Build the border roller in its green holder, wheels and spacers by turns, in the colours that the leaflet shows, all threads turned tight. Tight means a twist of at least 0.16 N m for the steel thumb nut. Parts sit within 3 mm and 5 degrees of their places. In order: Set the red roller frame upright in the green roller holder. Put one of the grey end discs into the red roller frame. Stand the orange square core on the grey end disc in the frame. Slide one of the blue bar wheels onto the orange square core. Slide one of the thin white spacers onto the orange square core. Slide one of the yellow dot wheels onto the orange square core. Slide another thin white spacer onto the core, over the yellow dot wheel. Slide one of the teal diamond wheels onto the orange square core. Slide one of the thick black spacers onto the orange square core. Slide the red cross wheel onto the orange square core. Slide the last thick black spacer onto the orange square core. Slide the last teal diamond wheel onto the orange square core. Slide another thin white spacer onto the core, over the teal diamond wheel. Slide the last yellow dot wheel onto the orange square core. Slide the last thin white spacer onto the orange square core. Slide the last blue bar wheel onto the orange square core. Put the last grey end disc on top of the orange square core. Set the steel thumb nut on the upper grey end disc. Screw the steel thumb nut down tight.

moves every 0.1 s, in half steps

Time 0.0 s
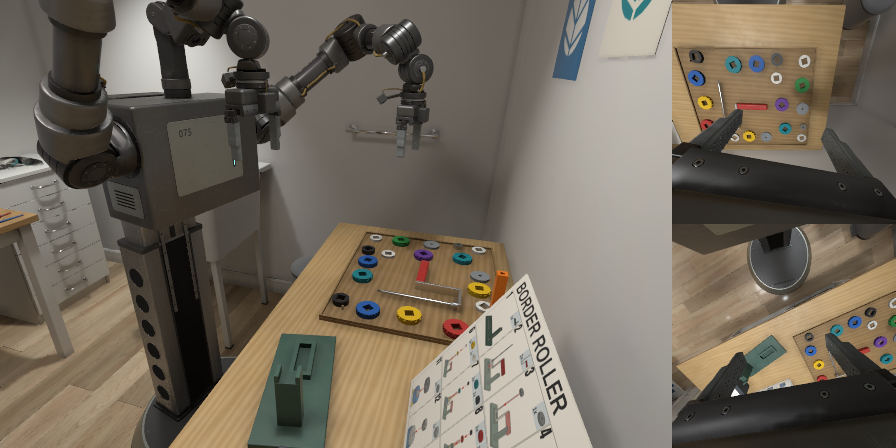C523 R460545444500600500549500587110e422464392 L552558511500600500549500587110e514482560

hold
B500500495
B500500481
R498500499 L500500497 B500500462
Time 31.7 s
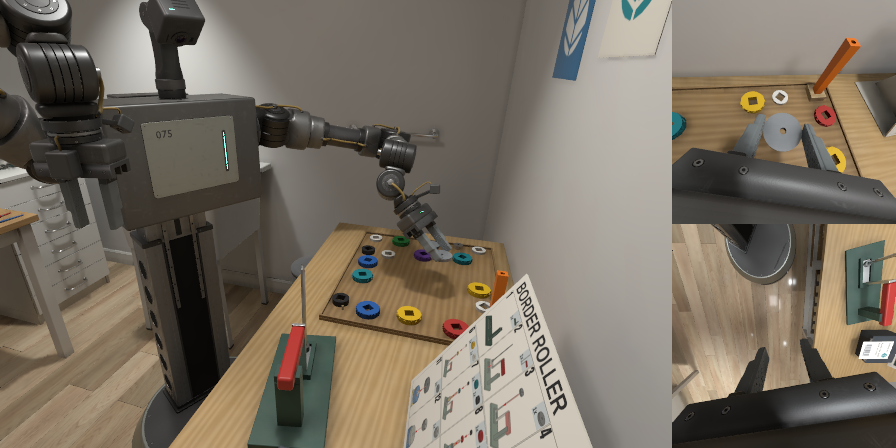C523 R411559380500600500600500493045e350477364 L567607452559568456440500420051e546558541

L400454442502524501500e522430417
L399452440500524500500e520416410
L398452442500524500500e513404402
L398454442502524501500e501398398
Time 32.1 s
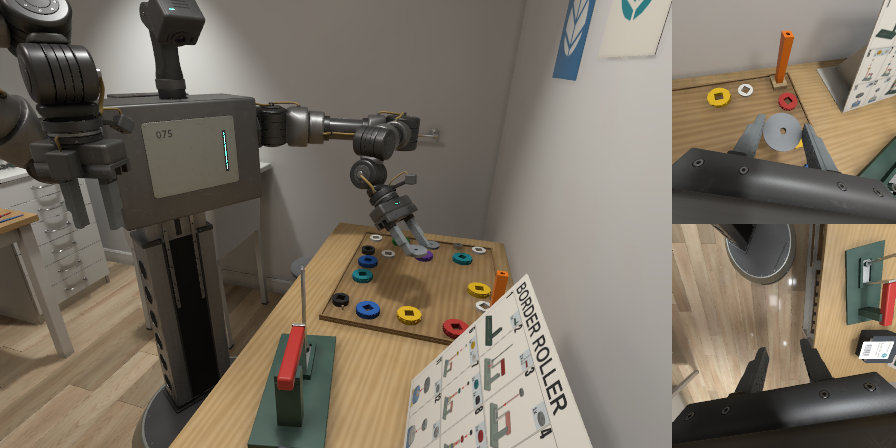C523 R411559380500600500600500493045e350477364 L548598441551567447428500431051e549544525

L399454443502524501500e490386396
L399454443502524501500e477378396
L398452445503524500500e464370398
L398452445502524501500e449372404
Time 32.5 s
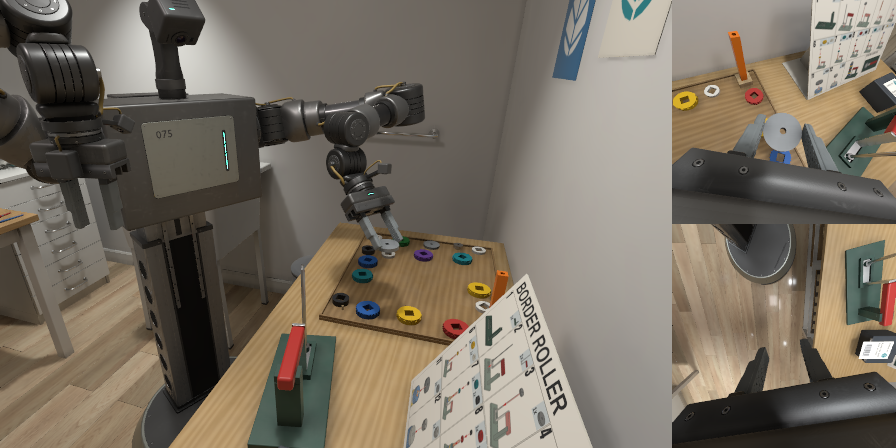C523 R411559380500600500600500493045e350477364 L531591431543568441419500441051e546522505

L398452445500524500500e437374410
L399454446500524500500e431390420
L399454446500524500500e435416428
L402462446502522501500e439444432
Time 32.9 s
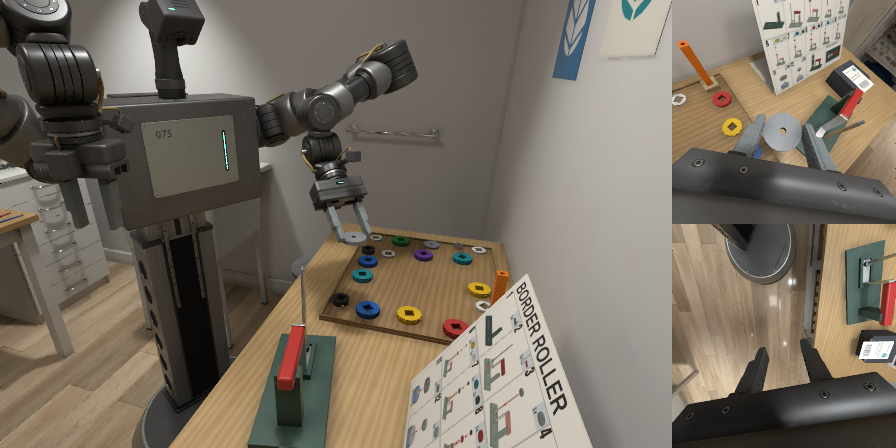C523 R410559380500600500600500493045e350477364 L510581420533568434410500456051e533500489

L408476448500518500500e443466427
L422492454500512500500e443478427
L436506461e449490430
L454512470e457496442
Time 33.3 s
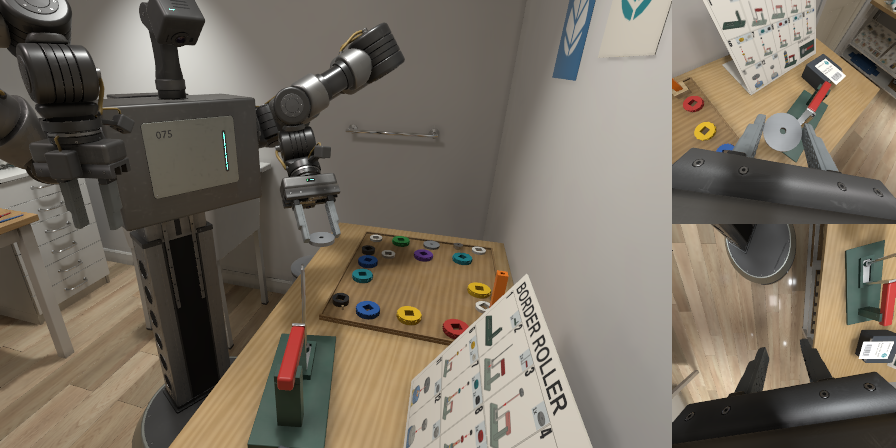C523 R411559380500600500600500493045e350477364 L494578411527568432407501464051e522495475

L470512480e466498456
L483508489e481500476
hold
hold
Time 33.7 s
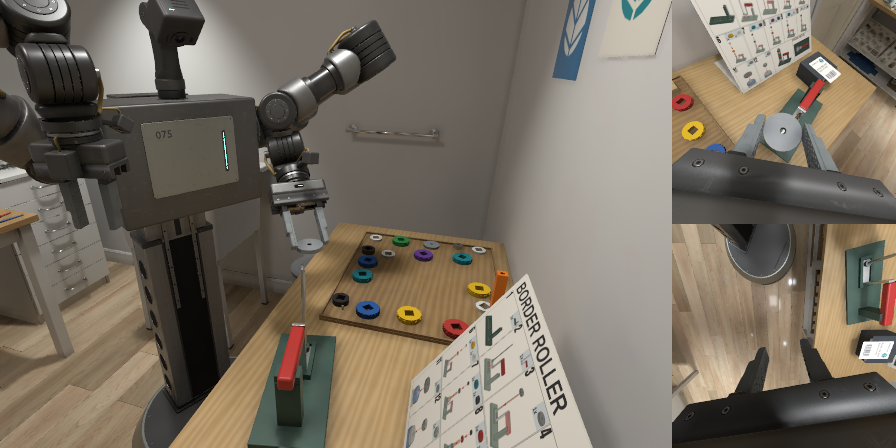C523 R410559380500600500600500493045e350477364 L490580408527568432407500464051e517495469

hold
hold
hold
L496500483
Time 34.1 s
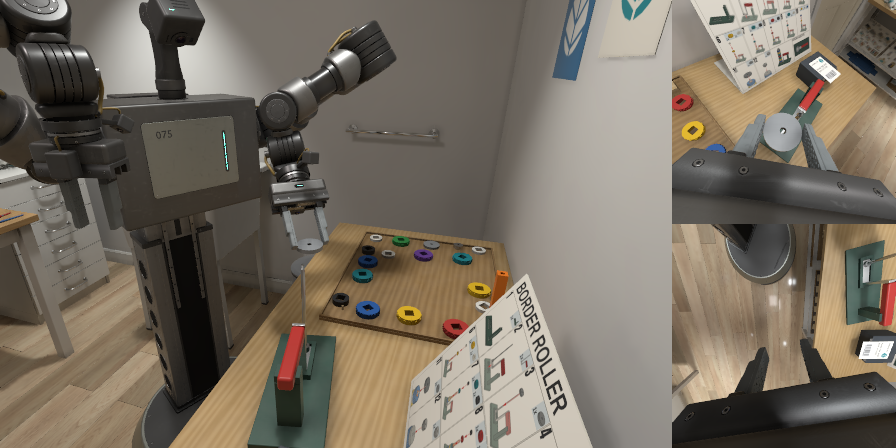C523 R411559380500600500600500493045e350477364 L490580408527568432407500464051e518495469

L494500464
L489502447
L489504444
L490508456
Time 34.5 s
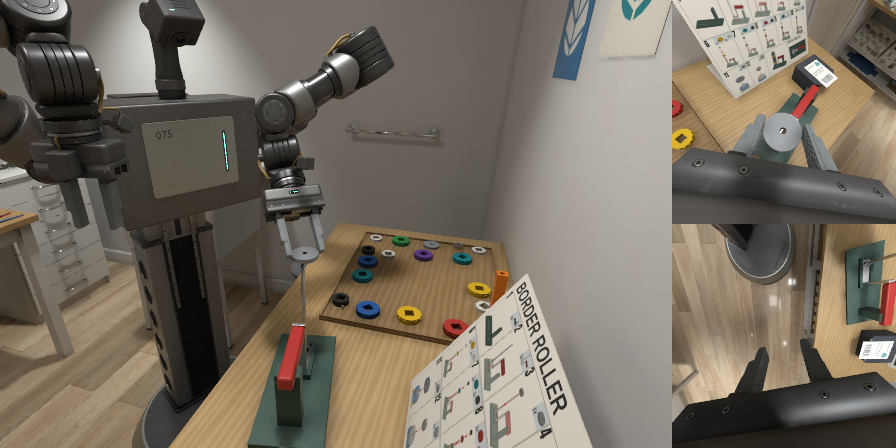C523 R411559380500600500600500493045e350477364 L488580398527568432407500464051e516498465

L494512472
L499516489
L500514497
hold
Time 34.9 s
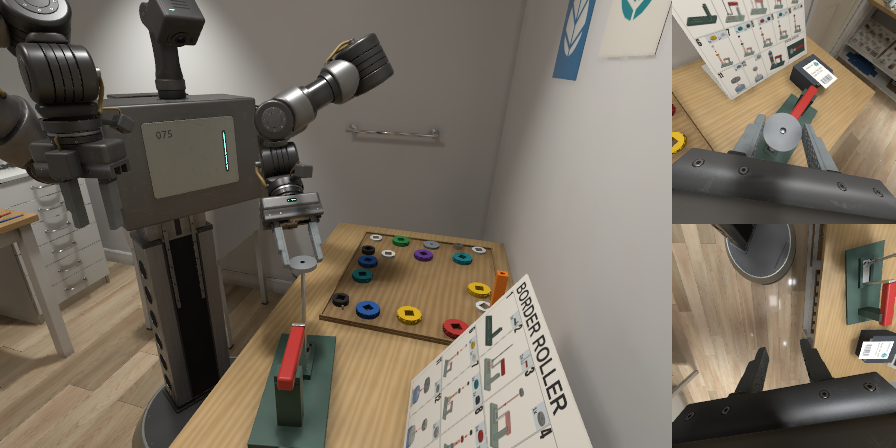C523 R411559380500600500600500493045e350477364 L488583396527568432407500464051e516501463

hold
L500500500
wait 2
L502522501
L502546501
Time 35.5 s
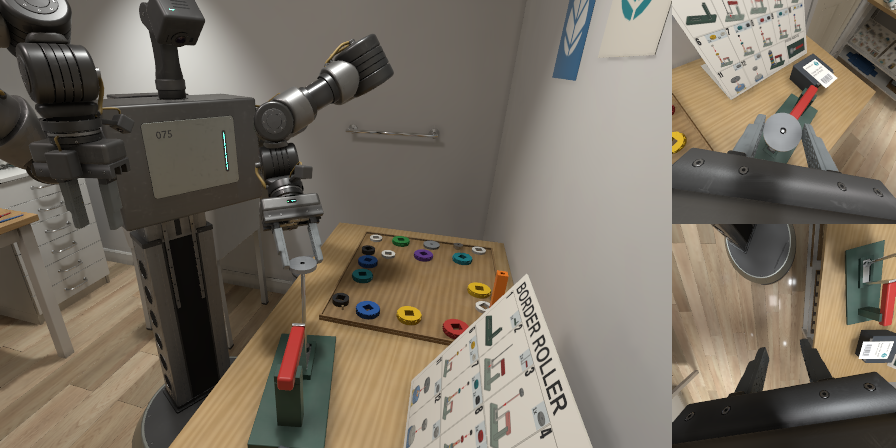C523 R411559380500600500600500493045e350477364 L488584396527568432407500464051e516502462

L500572500
L500584500e503564468
L500590500
L500590500
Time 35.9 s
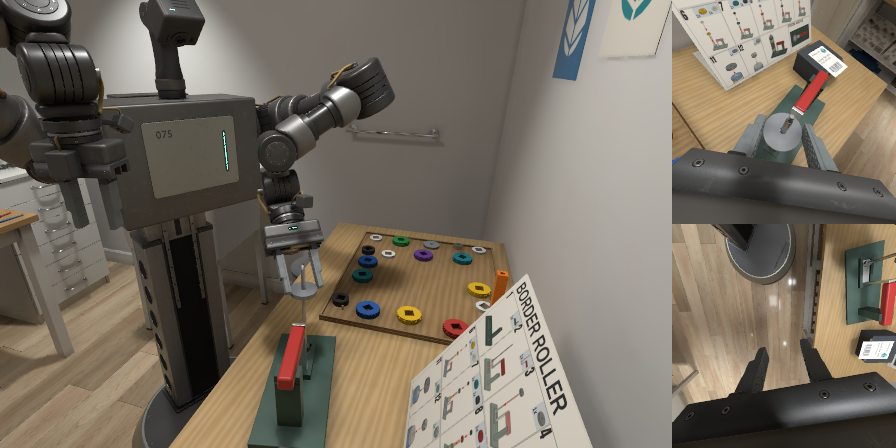C523 R411559380500600500600500493045e350477364 L488599396527568432407500464051e517514457

L499592502
L499590502
L499586502
L500578500e511572499
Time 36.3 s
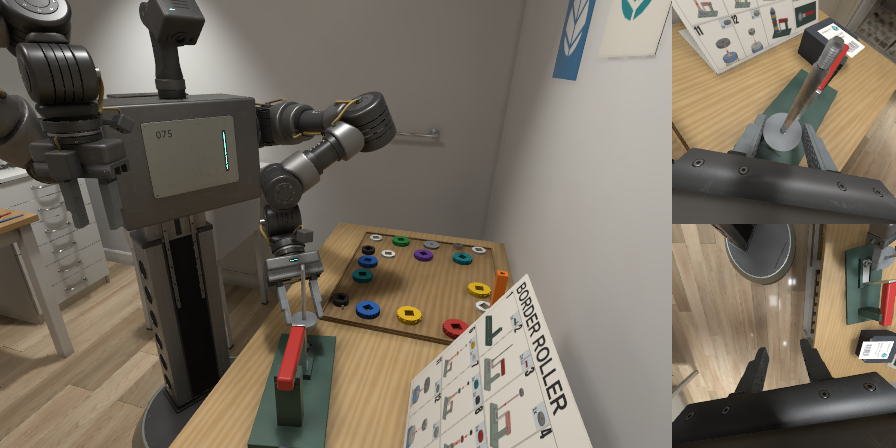C523 R411559380500600500600500493045e350477364 L487615396527568432407500464051e519531454

L502566501e512560502
L499552502e507548504
L499536502e505532504
L500522500
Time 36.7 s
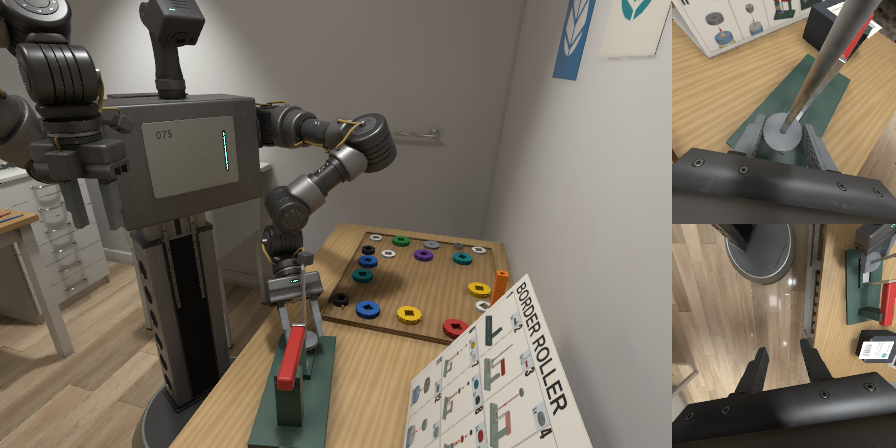C523 R411559380500600500600500493045e350477364 L487627396527568432407500464051e520540454

hold
hold
L499500502
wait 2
L500500500502500501510
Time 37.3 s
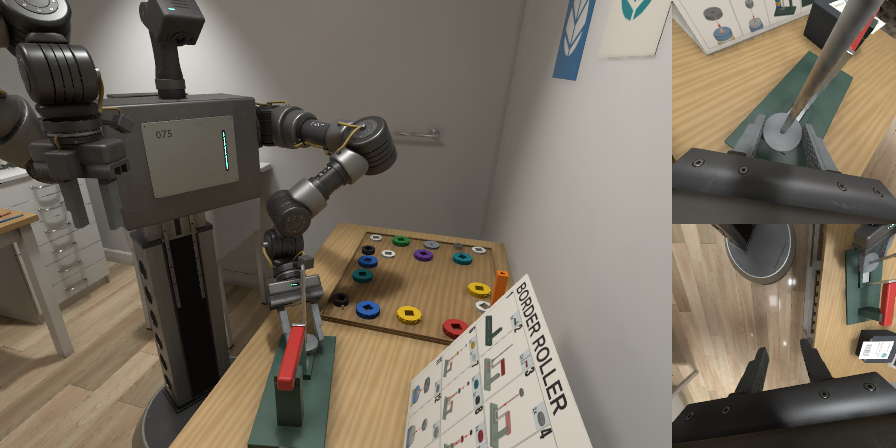C523 R411559380500600500600500493045e350477364 L488629396527568432407500464051e520541454

L500500500502500501508
hold
hold
L495496512
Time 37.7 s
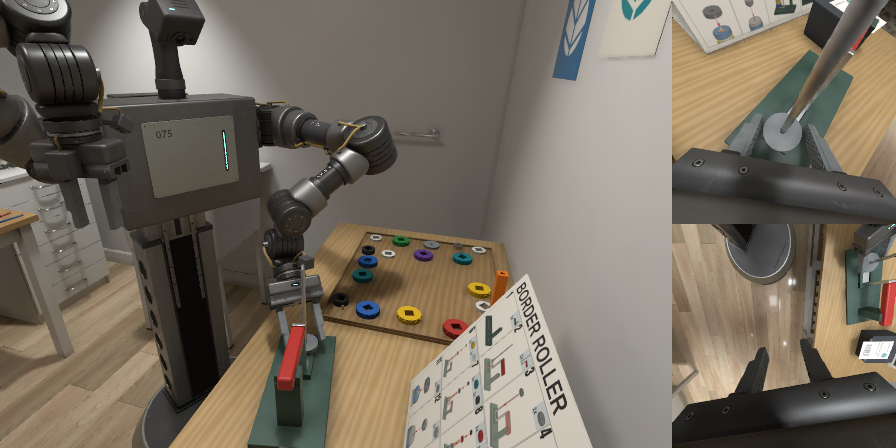C523 R411559380500600500600500493045e350477364 L488629396526569432407500464059e521541455

L487490531
L494482552500502500500
L514474565498506499500
L542476563500510500497
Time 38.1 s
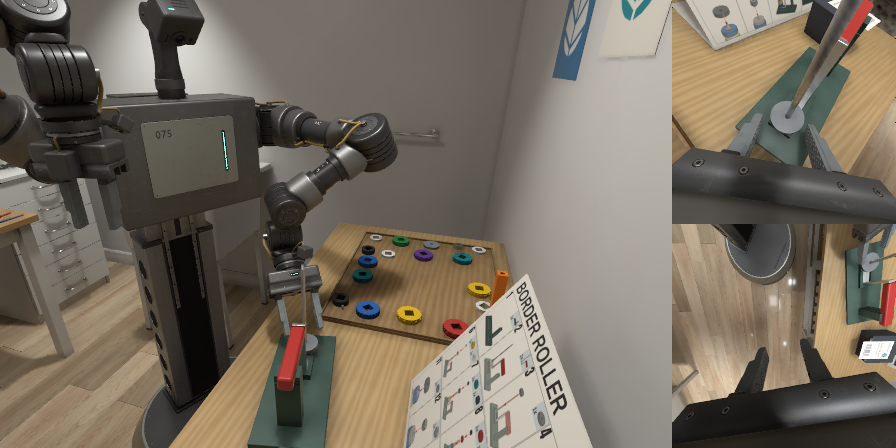C523 R410559380500600500600500493045e350477364 L487626404525569432406500465059e522539456

L563482544500512500500
L575488522499514502500
L585488516499516502500
L601484516499520502500e574516677
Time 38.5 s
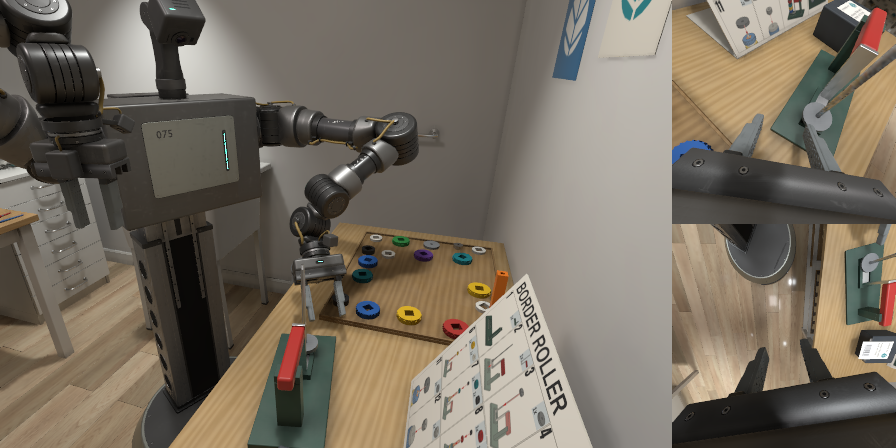C523 R411559380500600500600500493045e350477364 L500624410520569430404500473056e541543483

L613480517497522500500
L618480517497522500500
L620482518497522500497
L621482519500522500500
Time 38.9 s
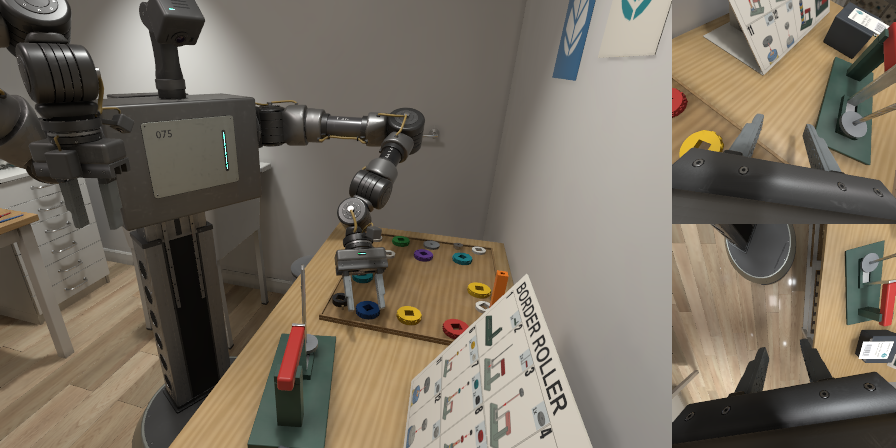C523 R411559381500600500600500493045e350477364 L522620414510569428401500487052e549542511

L617484521500522500500e506482578
L617482518500520500500e502478561
L616484520500520500500e500486547
L618482520498520499500e501490534
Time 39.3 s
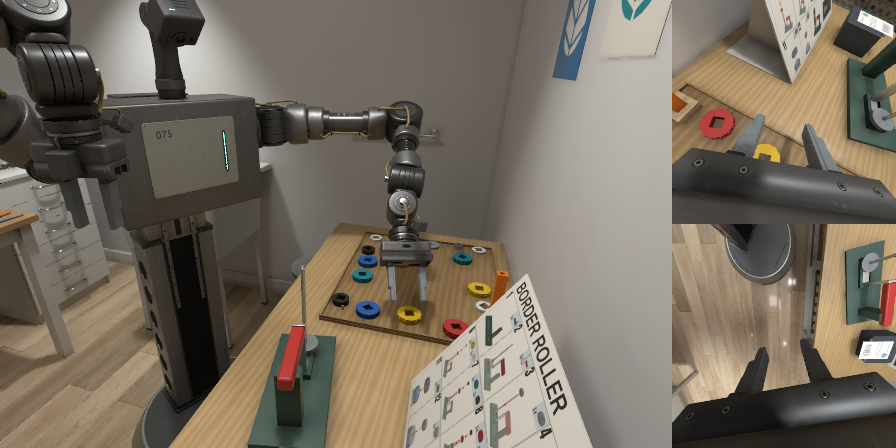C523 R410559380500600500600500493045e350477364 L544617417500569427400500500053e549539523

L617484521500520500496e500492518
L619484522499520502500e500492500
L617488521500520500495
L616484520500522500500
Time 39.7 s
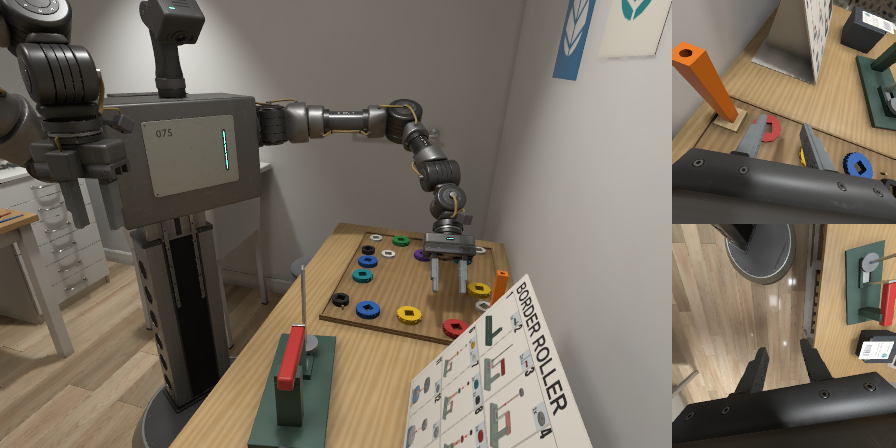C523 R411559380500600500600500493045e350476364 L567614422490568427401500514047e549538524

L613486517500520500500
L607490515500518500500
L583502503500514500500
L550518484500510500500
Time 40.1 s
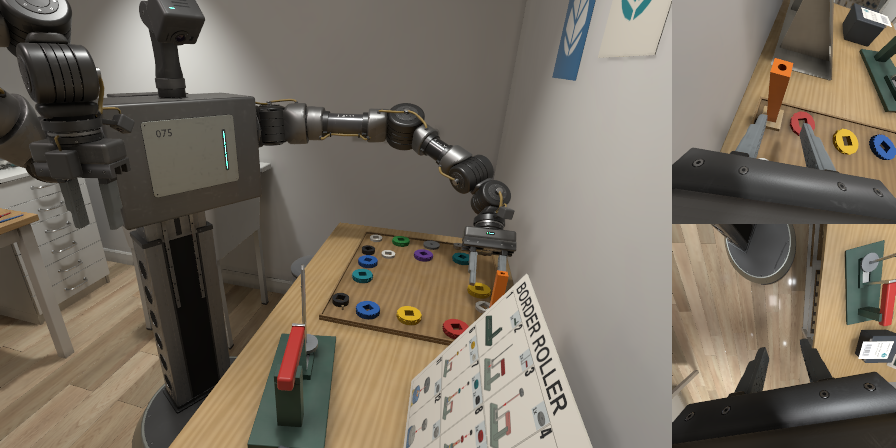C523 R411559380500600500600500493045e350476364 L587612424481568429404500526047e549541513

L519530474
L503526474
L497516485
hold
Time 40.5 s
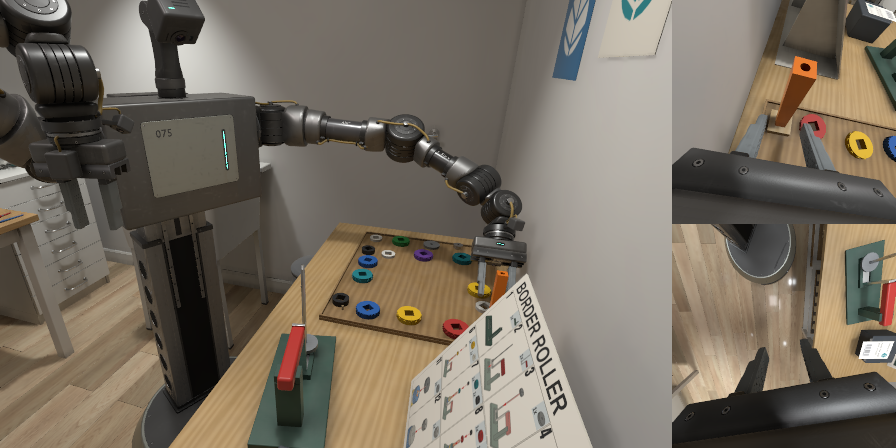C523 R411559380500600500600500493045e350476364 L589617420479568430404499528047e547547504

L500502500
hold
hold
hold
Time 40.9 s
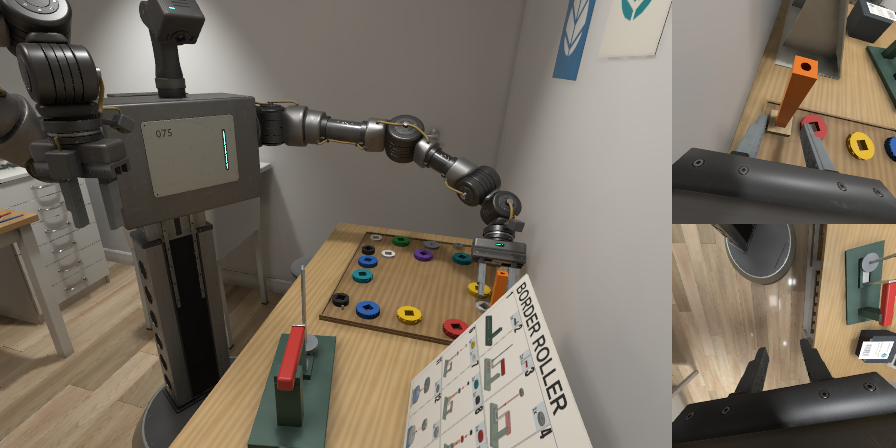C523 R411559380500600500600500493045e350476364 L589617420479568430404500528047e547547504

L497504487500508500500
L493506476500516500500
L486508463501516498500
L486506457501510498500
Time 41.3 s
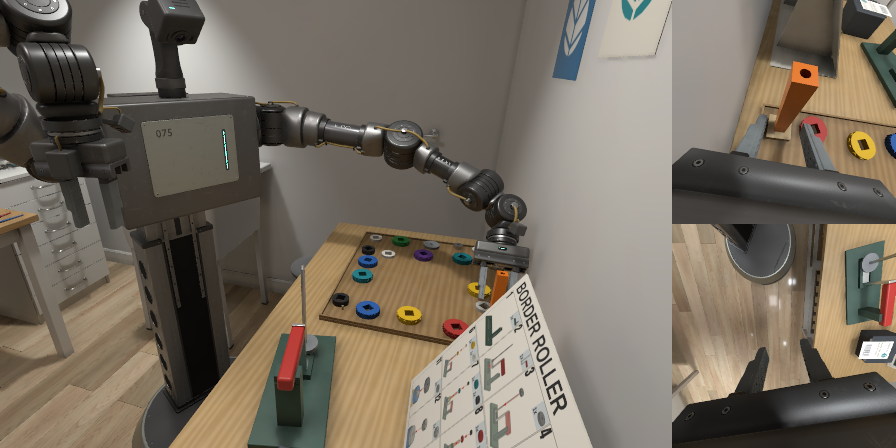C523 R411559381500600500600500493045e350476364 L588618417475568431406500534047e545550497

L487504466
L491502480
L498500490
hold
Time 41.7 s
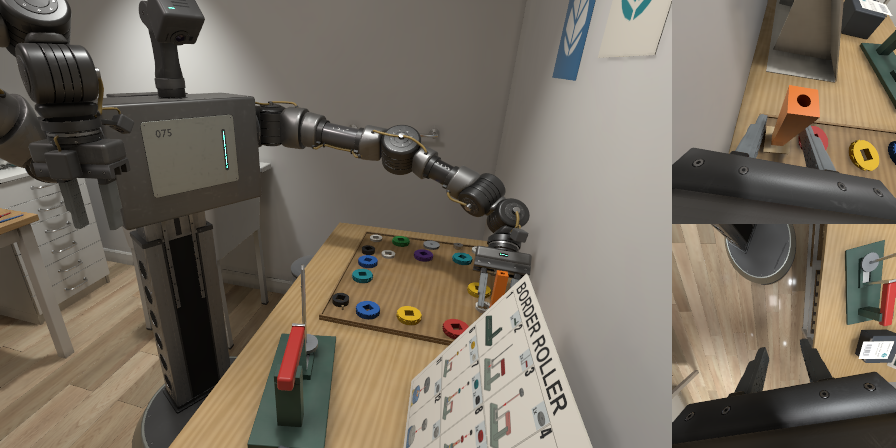C523 R410559380500600500600500493045e350476364 L586619411473569432407500537047e543552492

L500500497
hold
L500498500498500499460
L499498502498500499460
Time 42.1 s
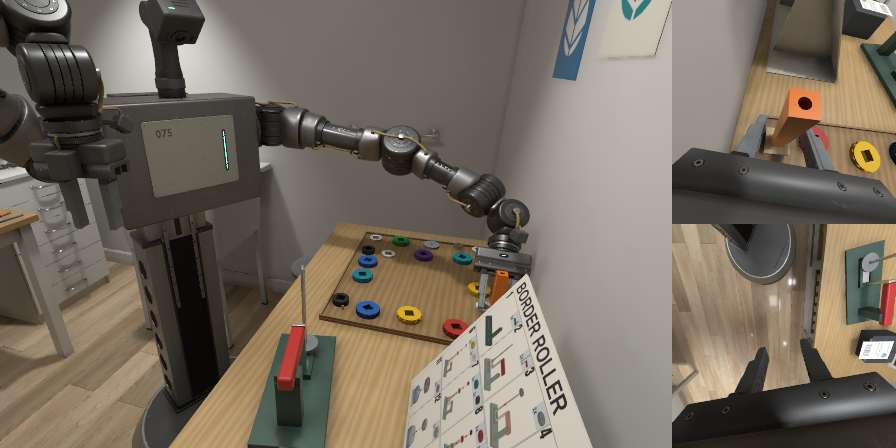C523 R411559380500600500600500493045e350476364 L586619411473568432407500537045e543552491

L499500502500500500460
L500500500500500500470
hold
hold
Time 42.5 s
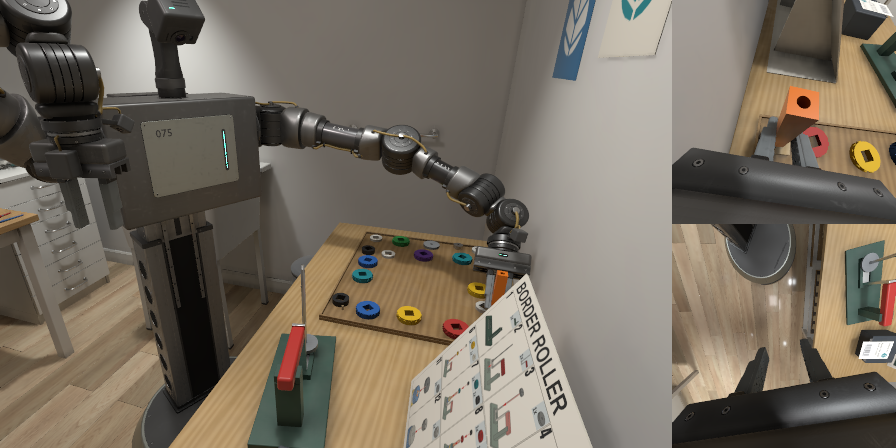C523 R410559380500600500600500493045e350476364 L586619411474568432407500536020e544552492

L500488500
L500468500
L496436499
L488406498500500500500
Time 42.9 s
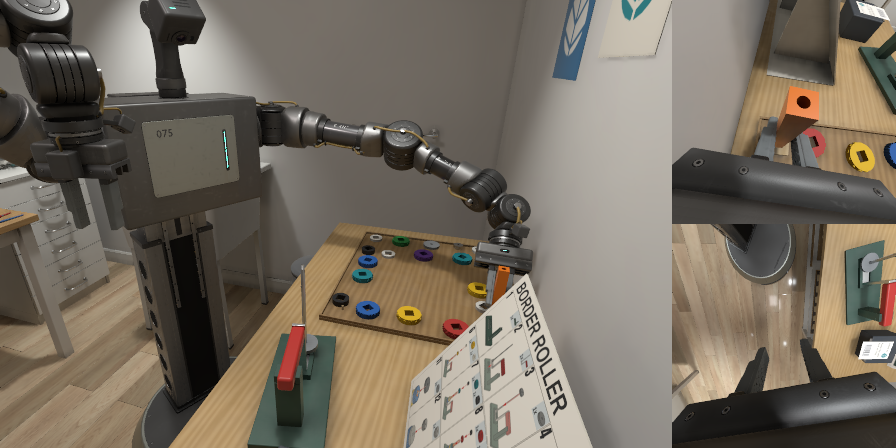C523 R411559380500600500600500493045e350476364 L586614411474569432407500536019e545547494

L465396495497498500500
L435410491499494502500
L411428486500492500500
L399440484502490501500
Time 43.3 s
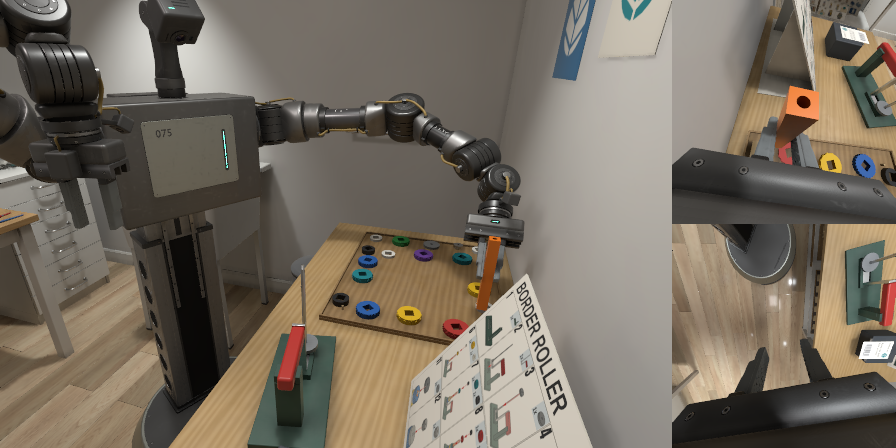C523 R411559380500600500600500493045e350476364 L576597409476568431406501533019e547531505

L393446485502490501500
L390450482500490500500
L390448482500490500500
L392448481500490500500e492458516
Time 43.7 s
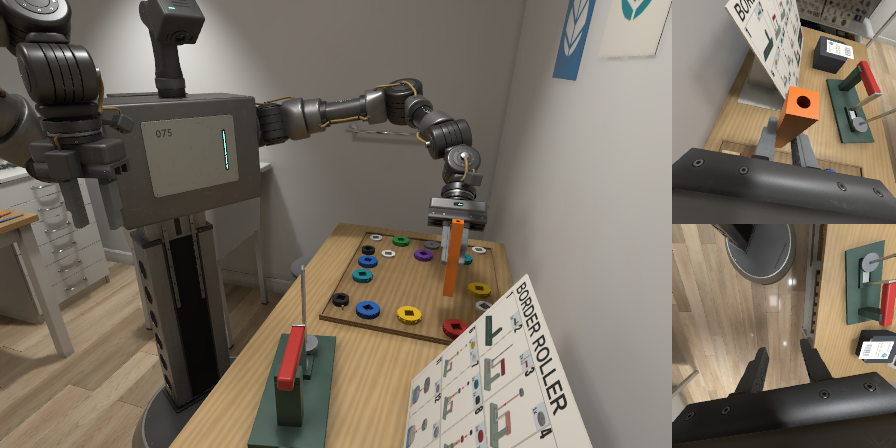C523 R411559380500600500600500493045e350476364 L558588406481568429404501527019e547523514

L392448484500490503500e489456504
L393450482499490502500
L393450482500490500500
L390448482500490500500
